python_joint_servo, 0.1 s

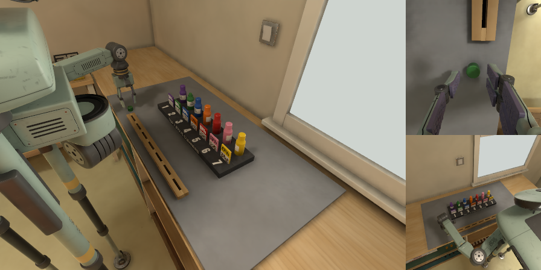R joints -117 94 83 101 84 96 105, 429 463 66, 0 0 -100, -100 0 0, 46. Torso joints 619. Base. Camera 244 -501 606, 43 64 -64, 84 -54 2
arm.servo_j([-2.046, 1.644, 1.443, 1.767, 1.470, 1.681, 1.836])
arm.gripper.move(0.046)
torso.move(0.619)
base.move(0.000, 0.000, 0.000)

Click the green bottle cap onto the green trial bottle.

arm.servo_j([-2.048, 1.629, 1.462, 1.773, 1.489, 1.665, 1.834])
